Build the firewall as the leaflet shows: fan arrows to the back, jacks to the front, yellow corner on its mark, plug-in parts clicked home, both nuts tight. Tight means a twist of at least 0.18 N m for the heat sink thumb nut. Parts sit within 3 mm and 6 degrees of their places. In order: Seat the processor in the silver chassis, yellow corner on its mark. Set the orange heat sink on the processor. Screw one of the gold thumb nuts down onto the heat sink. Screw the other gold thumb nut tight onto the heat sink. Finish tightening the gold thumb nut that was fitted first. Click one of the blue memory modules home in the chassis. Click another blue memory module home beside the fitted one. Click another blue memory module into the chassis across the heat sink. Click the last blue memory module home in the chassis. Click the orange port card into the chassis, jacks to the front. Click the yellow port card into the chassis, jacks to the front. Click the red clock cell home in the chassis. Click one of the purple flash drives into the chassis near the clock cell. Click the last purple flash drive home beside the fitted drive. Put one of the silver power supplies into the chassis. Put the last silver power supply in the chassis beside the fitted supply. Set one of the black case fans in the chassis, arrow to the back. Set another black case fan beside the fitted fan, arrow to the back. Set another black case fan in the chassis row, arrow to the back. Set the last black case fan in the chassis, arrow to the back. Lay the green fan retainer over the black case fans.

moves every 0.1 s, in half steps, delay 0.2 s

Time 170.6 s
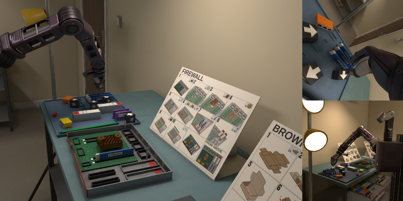C520 R441618606528595514453501588012t513527605i520551605m505551605r492534556l482533550e426528534

R478532557502506501500
R487536533
R493524512502502499500
hold
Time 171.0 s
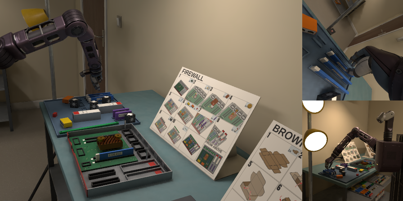C520 R435623621527595513456500590012t513527605i520551605m505551605r492534556l482533550e425532549

hold
hold
hold
hold
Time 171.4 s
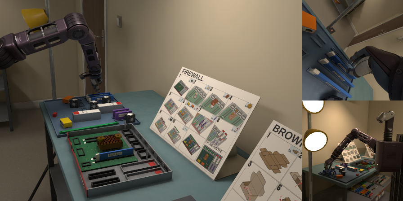C520 R435625622528595514457500590012t513527605i520551605m505551605r492534556l482533550e426535551

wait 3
R499506498
R499514498499500498500
R498522499
R498524499
R498518499
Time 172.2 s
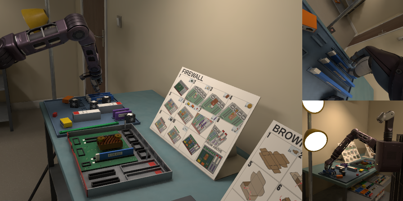C520 R435626622528595513457500590012t513527605i520551605m505551605r492534556l482533550e427536551

R498510499
R496504501
R498502501
hold
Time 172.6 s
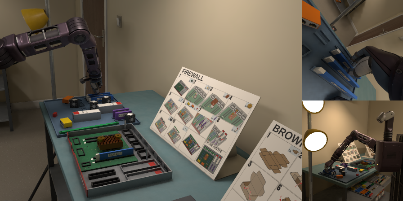C520 R435630622528595513457500590012t513527605i520551605m505551605r492534556l482533550e428540551

hold
Rt500505500i500495500m500495500
hold
Rt500505500i500495500m500495500
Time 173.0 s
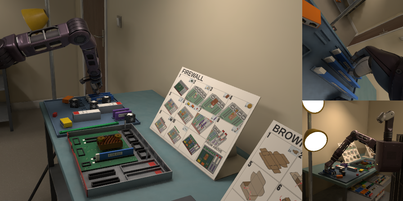C520 R435631622528595513457500590012t513527605i520551605m505551605r492534556l482533550e428540551

Rt500505500i500495500m500495500
Rt500502499i500499499m500499499
Rt500507497i499497498m500497498r500500499l500500499
R498500499t501513495i498495498m500495497r500500497l501500498
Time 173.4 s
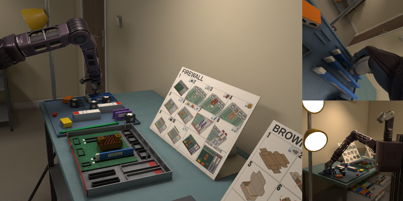C520 R435631622528595513457500590004t513530605i520547606m505547606r492534556l482533550e428540551

Rt502516494i498493498m500494497
Rt502514495l501501498
Ri499492497m499493497r500500498l501500498
Rr500500498
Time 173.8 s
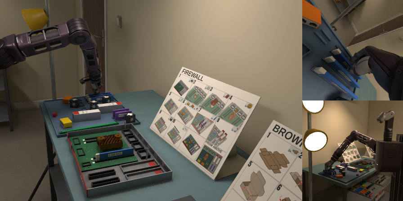C520 R435631622528595513457500590002t513532604i520547606m505547605r492534553l482533548e428540551

Rr500500498l500500498
hold
Rt501514495i498493497r500500498l500500498
R498484499
R498458499
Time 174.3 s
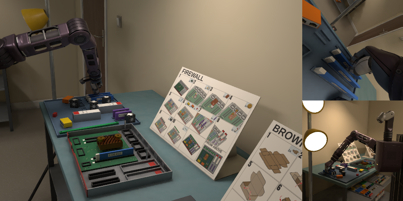C520 R435631622528595513457500590002t513532604i520546605m505546605r492534551l482533546e428540551

R498438499500498500500r500501498l500501499
R499432496
R504440480
R514454456500498500500
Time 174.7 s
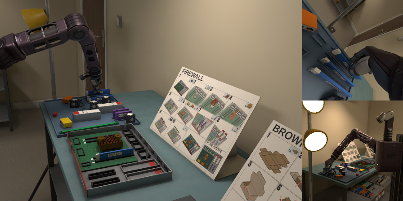C520 R435624622528595514456500590002t513532604i520546605m505546605r492534549l482533544e426534550

R526468427500494500500
R536478405498494501500
R539488396498494501500
R538494392500494500500
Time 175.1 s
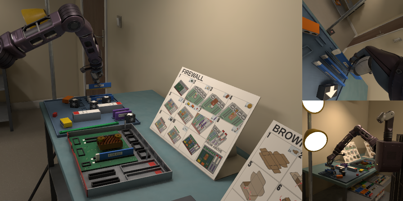C520 R438614614528595514455500589002t513532604i520546605m505546605r492534548l482534544e424526542

R538498392500492500500
R540500392498492499500
R542500391498494499500
R540500392498494499500
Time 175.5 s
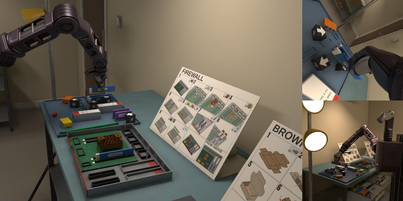C520 R446613592527595516450499587001t513532604i520546605m505546605r492534548l482534544e424526523

R541500389498492501500
R542500391498492501500
R542500391498494499500
R542500391498494499500
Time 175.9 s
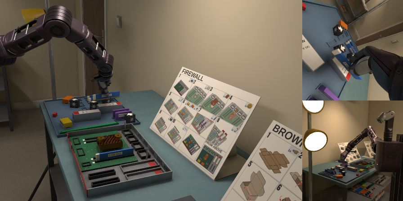C520 R454613570526595517446500584001t513532604i520546605m505546605r492534548l482534544e421528509

R543500393498494499500
R542502397499494498500
R535506410499494498500
R525512432498494501500
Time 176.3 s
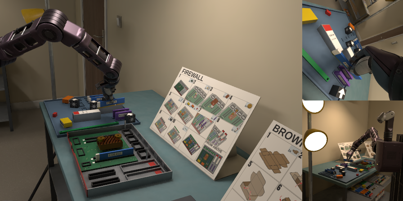C520 R463613548525595518442500582001t513532604i520546605m505546605r492534548l482534544e419530502

R516512457
hold
R501500498
hold
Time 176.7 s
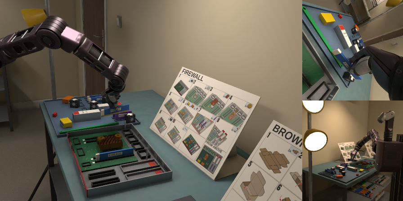C520 R468615533524595519439499579001t513532604i520546605m505546605r492534548l482534544e420535499

hold
hold
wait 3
B498498495
R499500502 B494491482
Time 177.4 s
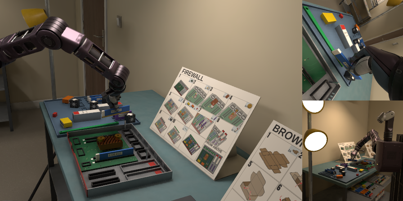C520 R469615533524595519439500580001t513532604i520546605m505546605r492534548l482534544e420536499

B489482463
B484475447
B481472438
B480471438
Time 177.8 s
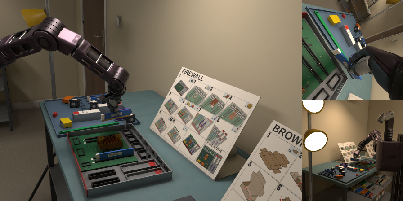C520 R471615518526595516445500584001t513532604i520546605m505546605r492534548l482534544e421536490

B483475447
B488483463
B495492482
hold
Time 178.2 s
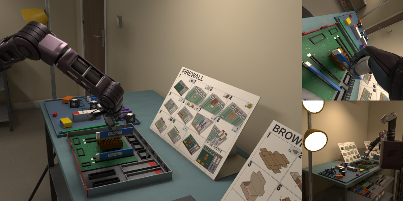C520 R473616478528595513460500591001t513532604i520546605m505546605r492534548l482534544e419536460

hold
hold
hold
hold
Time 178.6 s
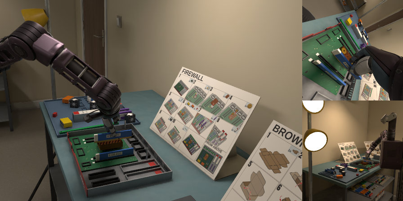C520 R473615476528595512461500592001t513532604i520546605m505546605r492534548l482534544e417535455

hold
hold
R496512501
R495528497
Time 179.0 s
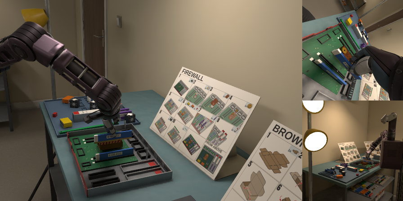C520 R473615476528595512461500592001t513532604i520546605m505546605r492534548l482534544e418536455

R495540497
R498542499
R499532502
R499516502
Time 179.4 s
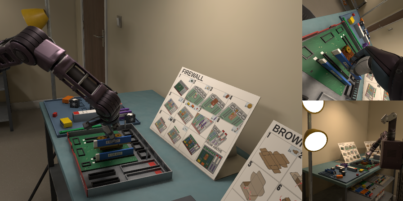C520 R472621475528595512461500592001t513532604i520546605m505546605r492534548l482534544e419539455

hold
hold
hold
hold
hold
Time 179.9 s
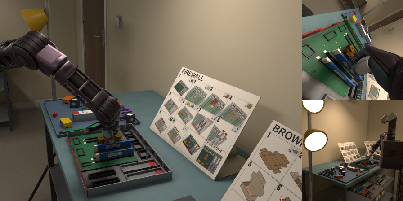C520 R472625475528595512461500592001t513532604i520546605m505546605r492534548l482534544e420542454

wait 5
R498504501
R498508501499500498500
R501512502
R499512502501500498500
R499512502
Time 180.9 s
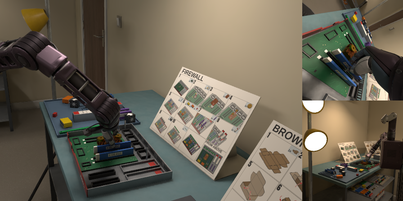C520 R472626475529595512461500592001t513532604i520546605m505546605r492534548l482534544e420542454

R499510502499500498500
R499510502
R499508502
hold
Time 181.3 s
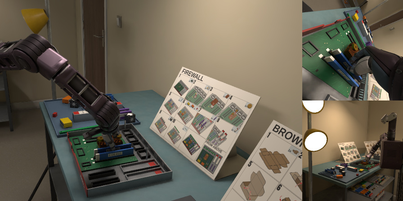C520 R473628475530595512461501592001t513532604i520546605m505546605r492534548l482534544e420544454

Rt502513495i498492497m500493496r500501499l500501499
hold
hold
R500506500t504524488i497487494m499488493
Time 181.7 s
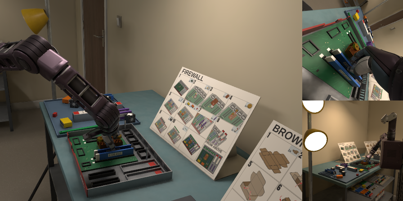C520 R472629475530595512461501592001t513532604i520546605m505546605r492535548l482534543e420545454

R499514498t506536477i496481489m499482488r499501501l500500501
R501520498t507539473i496478488m500480487r499501500
R503524497t508539473l500501500
R503530495i496479488l500500499
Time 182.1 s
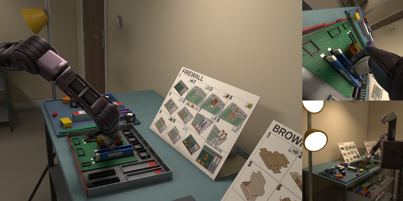C520 R472630475530594512461501592000t512533604i519545605m503545604r492536548l482535543e421545454

R503534495t507539473m499481488
R503536495
hold
hold
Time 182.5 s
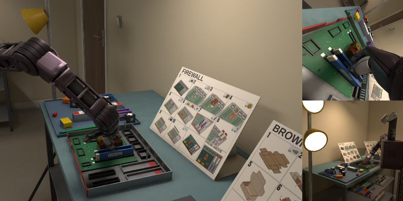C520 R473631475531594513461500592000t512534603i519546605m505546604r491536547l481535543e421547454

R503526495t507536476i496481490m499482489
R501518498t506530483i497485493m499485493r500500499
R501510498t505526487i497487494m499488494
R500502500t504522489i498488495m500489495
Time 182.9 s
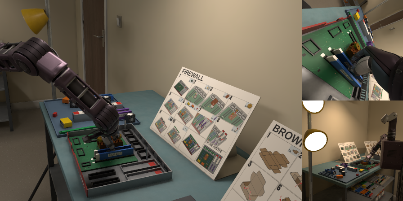C520 R472631475531594513461500592000t512534603i519546605m505546604r491536547l481535543e421547454

R501496502t504519491i500489496m501490495
R499490504t504518492i500490496
Rt502516493i499490496m500491495
R496492501i499491496m499492496
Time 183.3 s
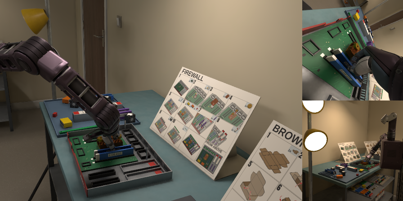C520 R473630475530595512461500592001t513534604i519547605m506547605r491536547l481535542e421546454

Rt501515494i499491497
Ri499492497
Ri498492497
R496498501m499493497
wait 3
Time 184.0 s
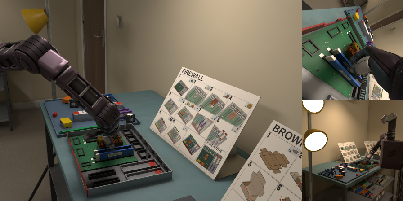C520 R473630475530595512461501592001t513533604i520546605m506547605r491536547l481535542e420545454

Rt500509497i499495498m499496498
Rt500502500i500499500m500499500
Rt500498500i500502500m500502500
Rt500497500i500504500m501504500
Rt500497500i500504500
Rt500498500i500503500m500503500
Ri500502500r500499503l500499503
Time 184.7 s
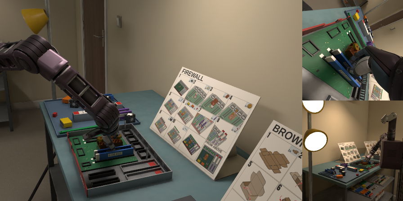C520 R472629475530595512461501592007t513530604i520549605m506549605r491536547l481535542e420544454

Rt500499500
hold
Rr500500502
Rl501500501
